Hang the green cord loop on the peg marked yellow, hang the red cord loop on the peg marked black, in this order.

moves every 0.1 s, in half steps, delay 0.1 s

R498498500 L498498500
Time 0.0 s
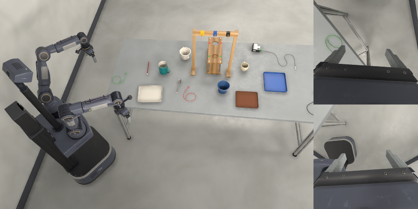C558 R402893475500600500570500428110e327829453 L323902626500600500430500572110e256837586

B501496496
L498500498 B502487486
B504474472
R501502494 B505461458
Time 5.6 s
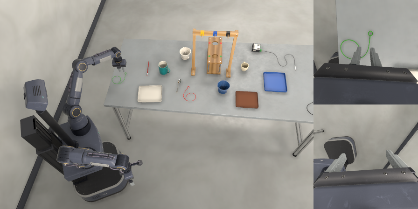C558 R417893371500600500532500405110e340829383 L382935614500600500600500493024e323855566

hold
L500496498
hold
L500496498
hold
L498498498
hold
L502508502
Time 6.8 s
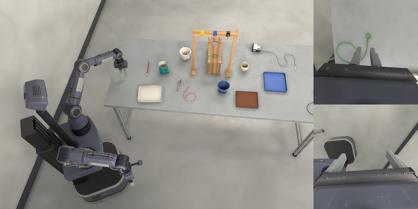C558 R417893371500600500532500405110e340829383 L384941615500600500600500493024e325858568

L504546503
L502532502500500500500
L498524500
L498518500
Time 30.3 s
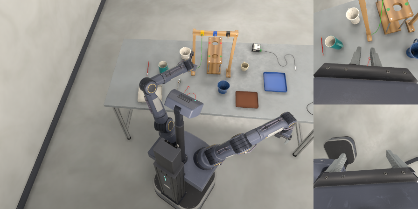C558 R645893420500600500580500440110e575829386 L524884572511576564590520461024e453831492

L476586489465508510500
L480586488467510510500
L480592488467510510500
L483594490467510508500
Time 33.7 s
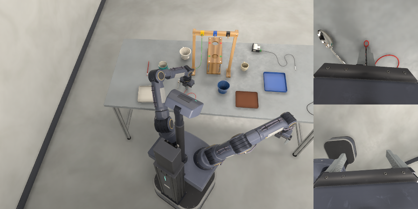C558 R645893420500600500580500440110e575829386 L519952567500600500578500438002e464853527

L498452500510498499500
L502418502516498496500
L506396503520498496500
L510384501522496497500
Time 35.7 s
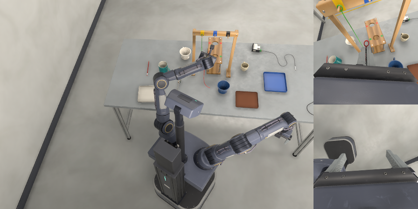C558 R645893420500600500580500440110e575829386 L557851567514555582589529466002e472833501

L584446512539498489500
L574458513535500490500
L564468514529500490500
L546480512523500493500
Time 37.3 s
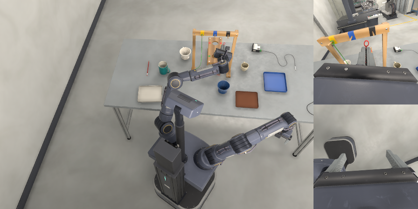C558 R645893420500600500580500440110e575829386 L580838571516521596593529478002e494838503

hold
hold
hold
hold
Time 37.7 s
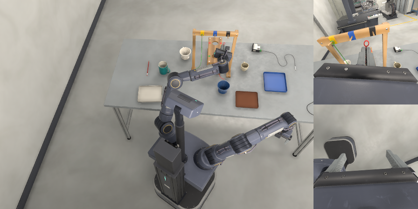C558 R645893420500600500580500440110e575829386 L580838571516521596593529478002e494838503

hold
hold
hold
hold
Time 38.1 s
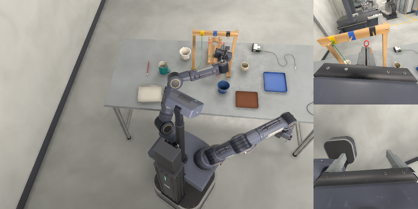C558 R645893420500600500580500440110e575829386 L580838571516521596593529478002e494838503

hold
hold
hold
hold
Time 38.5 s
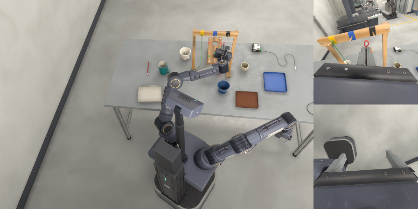C558 R645893420500600500580500440110e575829386 L580838571516521596593529478002e494838503

hold
hold
hold
hold
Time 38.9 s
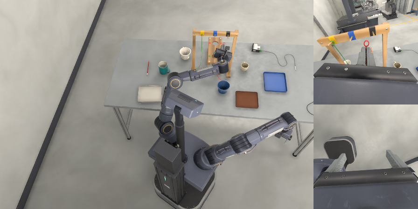C558 R645893420500600500580500440110e575829386 L580838571516521596593529478002e494838503

hold
hold
hold
hold
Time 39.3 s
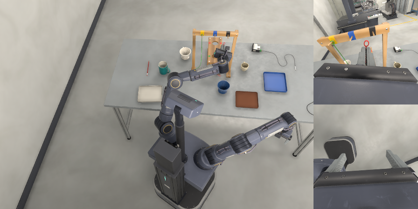C558 R645893420500600500580500440110e575829386 L580838571516521596593529478002e494838503

L516506514
L534512530
L539516539502500500500
L529512541
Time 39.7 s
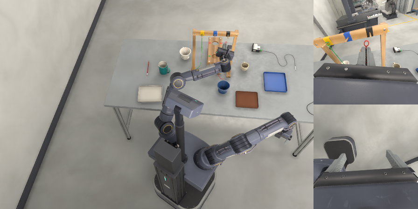C558 R645893420500600500580500440110e575829386 L584840575516522596593529478002e499840504

L515508538
L507506535
L504502528
L501502522
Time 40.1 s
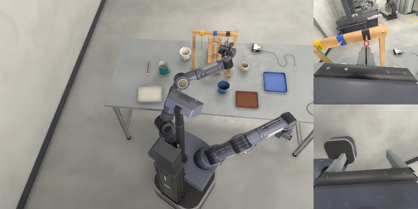C558 R645893420500600500580500440110e575829386 L589842583516521596593529478002e505845507

L500502518
L500502518
L501500520
L499502524
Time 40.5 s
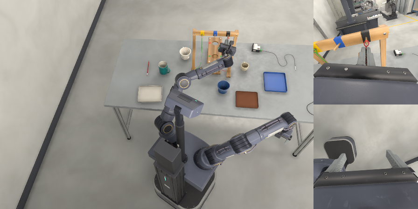C558 R645893420500600500580500440110e575829386 L590843587516521596593529478002e507847508

L499504526
L501502524
L500502518
L500504512
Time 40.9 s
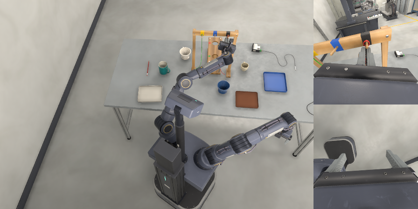C558 R645893420500600500580500440110e575829386 L591844593516521596593529478002e509849510

L497502506
L498500502
hold
hold
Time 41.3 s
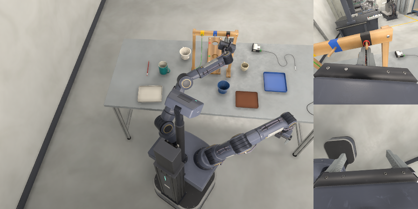C558 R645893420500600500580500440110e575829386 L591844595516521596593529478002e510851510

hold
hold
hold
hold
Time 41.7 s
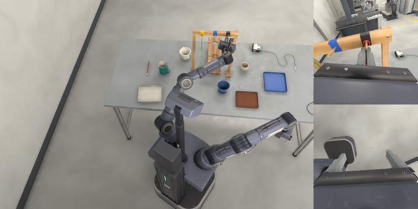C558 R645893420500600500580500440110e575829386 L591844595516521596593529478002e511851510

hold
hold
hold
hold
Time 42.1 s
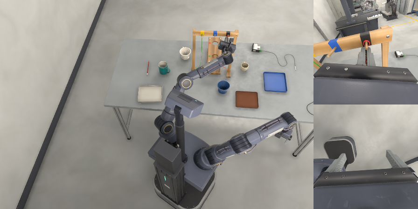C558 R645893420500600500580500440110e575829386 L591844595516521596593529478002e511851510

hold
hold
hold
hold
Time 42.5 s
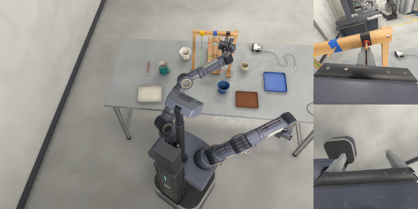C558 R645893420500600500580500440110e575829386 L591844595516521596593529478002e510851510

hold
hold
hold
hold
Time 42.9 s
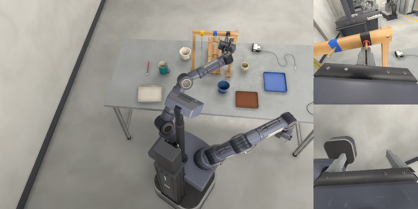C558 R645893420500600500580500440110e575829386 L591844595516521596593529478002e511851510

L496498499500500500528
hold
hold
hold
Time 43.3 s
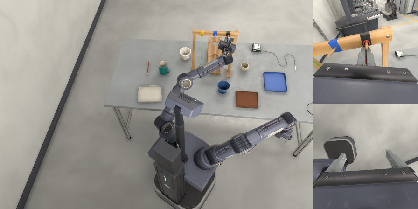C558 R645893420500600500580500440110e575829386 L591844595516521596593529478002e510851510

hold
hold
hold
hold
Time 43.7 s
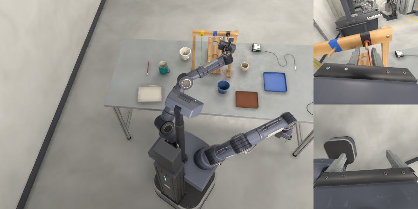C558 R645893420500600500580500440110e575829386 L591844595516521596593529478030e510851510

L498498498
L497498488
L493498475e486490500
L489498457e475482495
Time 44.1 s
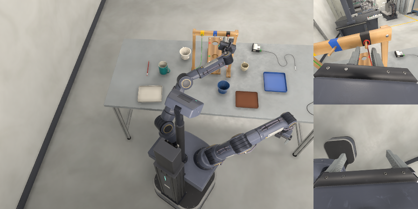C558 R646893420500600500580500440110e575829386 L591844593516521596593529478030e510850510

L487498445
L485498433
L484498423
L484500419
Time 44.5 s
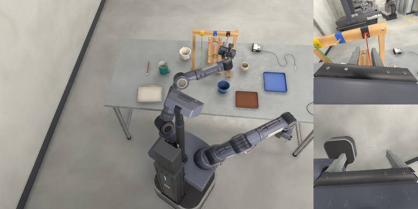C558 R645893420500600500580500440110e575829386 L589844582517520597593529478030e504845507

L484500419
L485498433
L489498447
L492500471
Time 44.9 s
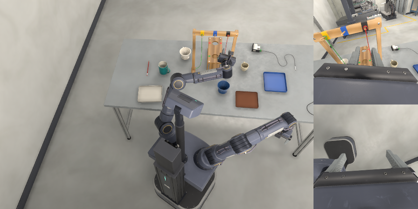C558 R645893420500600500580500440110e575829386 L586844565516520597593529478030e499839502

L495500491
hold
hold
hold
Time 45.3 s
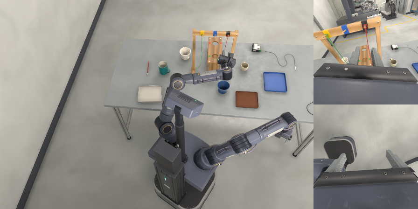C558 R646893420500600500580500440110e575829386 L586844563516521597593529478030e498838501

hold
hold
hold
hold
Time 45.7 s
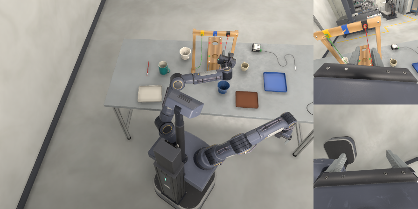C558 R645893420500600500580500440110e575829386 L586844563516521596593529478030e498838501

hold
hold
hold
hold
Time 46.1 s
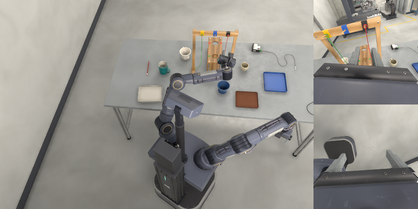C558 R645893420500600500580500440110e575829386 L586844563516521596593529478030e498838501

hold
hold
hold
hold
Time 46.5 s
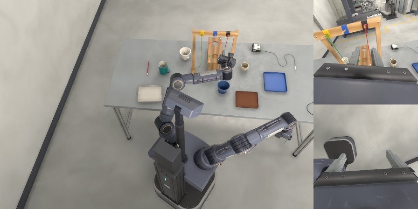C558 R645893420500600500580500440110e575829386 L586844563516521596593529478030e498838501

hold
hold
hold
hold
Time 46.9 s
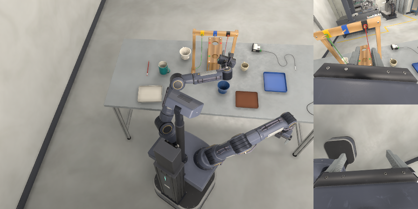C558 R645893420500600500580500440110e575829386 L586844563516521596593529478030e498838501

hold
hold
hold
hold
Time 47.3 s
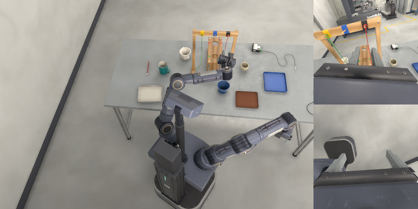C558 R645893420500600500580500440110e575829386 L586844563516521596593529478030e498838501

hold
hold
hold
hold
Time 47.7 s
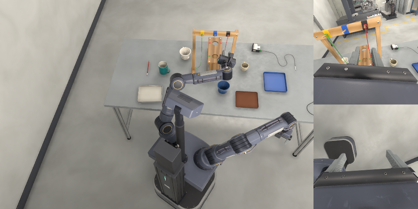C558 R645893420500600500580500440110e575829386 L586844563516521596593529478030e498838501

hold
hold
hold
hold
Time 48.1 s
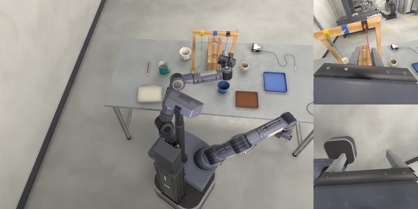C558 R645893420500600500580500440110e575829386 L586844563516521596593529478030e498838501

done
